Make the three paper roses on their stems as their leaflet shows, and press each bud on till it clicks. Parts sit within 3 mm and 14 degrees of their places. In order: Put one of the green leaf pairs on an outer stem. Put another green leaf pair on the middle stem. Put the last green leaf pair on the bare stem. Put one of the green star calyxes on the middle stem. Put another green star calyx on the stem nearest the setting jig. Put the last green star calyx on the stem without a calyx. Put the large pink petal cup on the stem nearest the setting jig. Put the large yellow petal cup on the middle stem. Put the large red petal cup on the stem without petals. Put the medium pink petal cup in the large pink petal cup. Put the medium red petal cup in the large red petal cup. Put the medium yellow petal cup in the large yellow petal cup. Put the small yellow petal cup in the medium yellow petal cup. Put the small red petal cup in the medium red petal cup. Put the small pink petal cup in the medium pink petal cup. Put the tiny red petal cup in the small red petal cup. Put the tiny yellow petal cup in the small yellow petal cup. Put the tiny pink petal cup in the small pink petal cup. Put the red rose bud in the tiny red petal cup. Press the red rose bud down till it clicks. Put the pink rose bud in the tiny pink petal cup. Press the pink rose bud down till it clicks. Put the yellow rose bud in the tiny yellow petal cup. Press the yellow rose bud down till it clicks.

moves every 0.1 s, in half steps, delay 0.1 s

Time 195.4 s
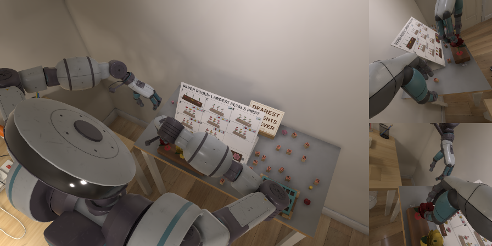C555 R458761413499600504467496594030t522533653i534582654m509585654e560745329 L432765464500600500402500518051t521477653i534406654m509407655e315676421

R500510500e504496498
R500510500e504496498
R500512500
R498516499
R500512500
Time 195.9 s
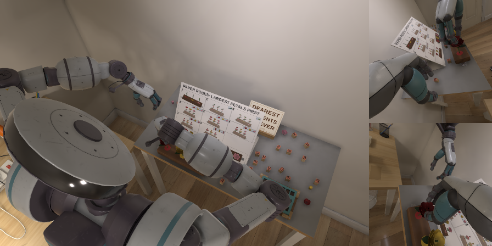C555 R458764413499600504467496594030t522533653i534582654m509585654e561745329 L432765464500600500402500518051t521477653i534406654m509407655e315676421

hold
hold
hold
L493490499500498500500t500497500i500503500m500504500
L480480499500496500500t500495500i500504500m500505500
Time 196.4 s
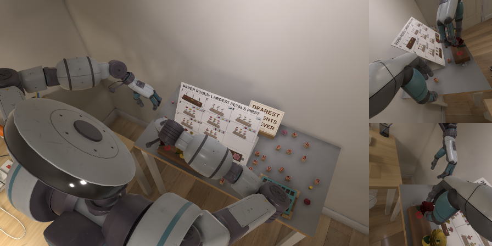C555 R458765413499600504467496594030t522533653i534582654m509585654e561745328 L432765464500600500402500518051t521477653i534406654m509407655e315676421

Rt500499500i500501500m500501500 L449480500500492500500i500504500m500505500
R498498499 L419488499500486500500t500496500i500504500m500504500
R498488499t500498500i500502500m500502500 L394502498500482500500t500497500i500504500m500503500
R501478498t500497500i500504500m500502500 L387510497500478500500t500501500i500499500m500501500
R525470494i500504500 L386518496500476500500t499500500i500499500m500501500
